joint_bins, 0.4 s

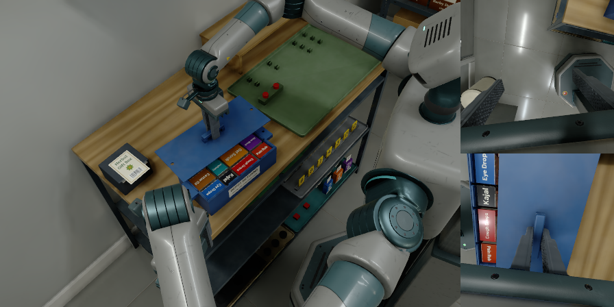R joints 102 13 -101 91 -79 82 8, 604 13 144, 1 0 -100, 93 -37 1, 15. L joints 117 82 -89 126 -70 110 -127, 391 449 271, 0 0 -100, 9 -100 0, 128. Torso joints 651. Base. Camera 116 669 1087, 34 -51 -79, -88 -47 -8

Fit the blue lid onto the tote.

127 121 125 146 125 121 148 0 128 128 128 128 128 128 128 255 129 128 128 128
